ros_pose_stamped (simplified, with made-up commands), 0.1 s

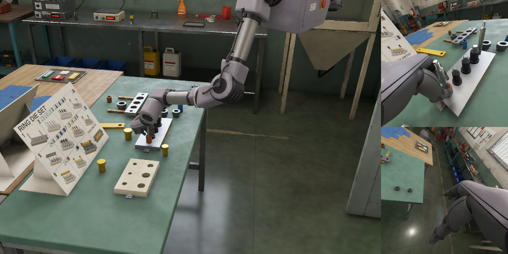R 449 -425 377, 0 0 -100, 100 0 0, 96, tips 15 -12 123, 26 105 124, 5 106 125, -16 106 122, -40 102 103. L 401 406 71, 2 -36 -93, -100 0 -3, 22, tips 15 -28 124, 22 -64 125, 5 -65 126, -12 -43 56, -28 -40 51. Base. Camera -608 1380 869, 55 -68 -48, -78 -63 2
right_pose: {position: {x: 0.4493, y: -0.4250, z: 0.3766}, orientation: {x: -0.707, y: -0.707, z: 0.000, w: 0.000}}
right_gripper: {position: 0.0960}
right_thumb: {thumb_x: 0.0150, thumb_y: -0.0120, thumb_z: 0.1231}
right_index: {index_x: 0.0259, index_y: 0.1054, index_z: 0.1244}
right_middle: {middle_x: 0.0050, middle_y: 0.1063, middle_z: 0.1253}
right_ring: {ring_x: -0.0161, ring_y: 0.1062, ring_z: 0.1217}
right_little: {little_x: -0.0397, little_y: 0.1020, little_z: 0.1032}
left_pose: {position: {x: 0.4014, y: 0.4063, z: 0.0708}, orientation: {x: 0.692, y: -0.698, z: 0.140, w: 0.122}}
left_gripper: {position: 0.0219}
left_thumb: {thumb_x: 0.0153, thumb_y: -0.0279, thumb_z: 0.1242}
left_index: {index_x: 0.0220, index_y: -0.0644, index_z: 0.1251}
left_middle: {middle_x: 0.0050, middle_y: -0.0651, middle_z: 0.1261}
left_ring: {ring_x: -0.0118, ring_y: -0.0430, ring_z: 0.0560}
left_little: {little_x: -0.0277, little_y: -0.0400, little_z: 0.0511}
base: {forward: 0.0000, left: 0.0000, turn_left: 0.000}

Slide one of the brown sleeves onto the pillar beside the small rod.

right_pose: {position: {x: 0.4492, y: -0.4249, z: 0.3765}, orientation: {x: -0.707, y: -0.707, z: 0.000, w: 0.000}}
left_pose: {position: {x: 0.4011, y: 0.4065, z: 0.1165}, orientation: {x: 0.692, y: -0.698, z: 0.140, w: 0.123}}
left_gripper: {position: 0.0347}
left_thumb: {thumb_x: 0.0152, thumb_y: -0.0211, thumb_z: 0.1243}
left_index: {index_x: 0.0230, index_y: -0.0720, index_z: 0.1251}
left_middle: {middle_x: 0.0050, middle_y: -0.0723, middle_z: 0.1251}
left_ring: {ring_x: -0.0118, ring_y: -0.0421, ring_z: 0.0600}
left_little: {little_x: -0.0277, little_y: -0.0385, little_z: 0.0546}
base: {forward: 0.0001, left: 0.0000, turn_left: 0.000}
